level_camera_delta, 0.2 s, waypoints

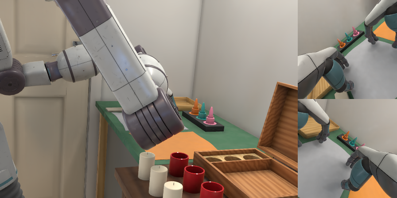R 58 357 1280, 0 100 -1, 89 0 45, 58, tips 21 19 153, 30 97 155, 6 97 154. L 1 356 1465, 0 100 0, -99 0 -11, 58, tips 22 -19 153, 30 -97 155, 6 -97 155. Base. Camera 1198, 2 22 98, 100 -8 0

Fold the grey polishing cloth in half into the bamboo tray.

R501517501501500500499t500500500i500500500m500500500 L500517501500499500501t500500500i500500500m500501500 B500500500
